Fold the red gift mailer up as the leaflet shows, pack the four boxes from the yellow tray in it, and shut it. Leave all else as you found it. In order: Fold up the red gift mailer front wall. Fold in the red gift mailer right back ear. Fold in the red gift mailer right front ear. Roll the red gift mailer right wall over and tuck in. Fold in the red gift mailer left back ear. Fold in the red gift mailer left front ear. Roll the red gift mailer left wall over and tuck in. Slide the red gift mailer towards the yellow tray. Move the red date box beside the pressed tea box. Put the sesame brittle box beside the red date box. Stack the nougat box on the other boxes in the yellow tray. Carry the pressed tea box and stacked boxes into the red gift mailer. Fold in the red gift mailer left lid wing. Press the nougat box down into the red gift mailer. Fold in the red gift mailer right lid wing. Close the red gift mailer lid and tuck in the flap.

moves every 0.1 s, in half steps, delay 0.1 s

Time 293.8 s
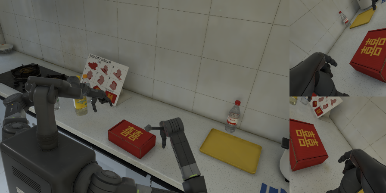C530 R530683464499599517494483598055t515499624i515594625m506544574r490540566l478539559e554676367 L447681524522597508408524468055t515501624i515406626m507456574r490460566l479461560e341660492

R498498498 L500498498
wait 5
L500496496
hold
hold
hold
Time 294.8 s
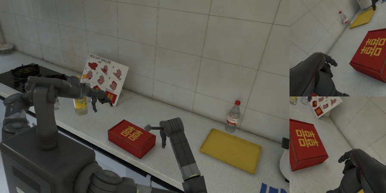C530 R530683464499599517494483598055t515499624i515594625m506544574r490540566l478539559e554676366 L447680524522597508408524468055t515501624i515406626m507456574r490460566l479461560e341660492

hold
hold
hold
hold
hold
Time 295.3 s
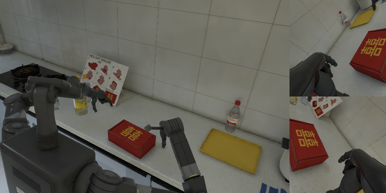C530 R530683464499599517494483598055t515499624i515594625m506544574r490540566l478539559e554676366 L447680524522597508408524468055t515501624i515406626m507456574r490460566l479461560e341660492

hold
hold
hold
hold
hold
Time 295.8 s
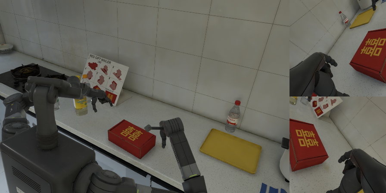C530 R530683464499599517494483598055t515499624i515594625m506544574r490540566l478539559e554676366 L447680524522597508408524468055t515501624i515406626m507456574r490460566l479461560e341660492

done
